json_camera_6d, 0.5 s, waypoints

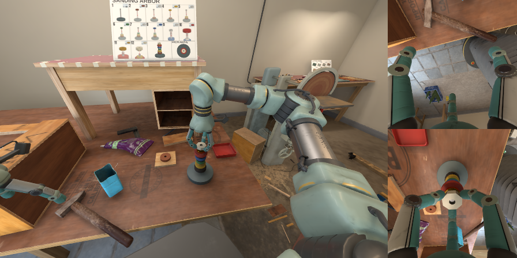R 32 68 545, 0 84 55, -37 51 -78, 35, tips 0 -25 146, 22 13 146, -22 13 146. L -402 189 286, 0 84 55, 91 -23 35, 142, tips 0 82 147, 71 -41 147, -71 -41 147. Base. Head -25 33. Camera 1301, 0 -84 -55
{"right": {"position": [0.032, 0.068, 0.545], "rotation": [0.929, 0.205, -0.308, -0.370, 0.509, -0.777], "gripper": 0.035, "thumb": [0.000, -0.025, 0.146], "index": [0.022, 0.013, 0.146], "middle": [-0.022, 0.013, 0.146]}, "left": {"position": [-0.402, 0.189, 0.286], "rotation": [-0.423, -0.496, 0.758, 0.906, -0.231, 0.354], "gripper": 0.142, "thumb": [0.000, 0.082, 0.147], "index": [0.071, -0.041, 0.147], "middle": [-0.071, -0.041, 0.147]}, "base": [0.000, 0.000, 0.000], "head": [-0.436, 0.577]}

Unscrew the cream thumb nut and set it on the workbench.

{"right": {"position": [0.031, 0.067, 0.545], "rotation": [0.629, -0.425, 0.652, 0.778, 0.346, -0.525], "gripper": 0.020, "thumb": [0.000, -0.015, 0.142], "index": [0.009, 0.004, 0.140], "middle": [-0.009, 0.006, 0.141]}, "left": {"position": [-0.402, 0.189, 0.286], "rotation": [-0.423, -0.497, 0.758, 0.906, -0.231, 0.354], "gripper": 0.142, "thumb": [0.000, 0.082, 0.147], "index": [0.071, -0.041, 0.147], "middle": [-0.071, -0.041, 0.147]}, "base": [0.000, 0.000, 0.000], "head": [-0.436, 0.577]}
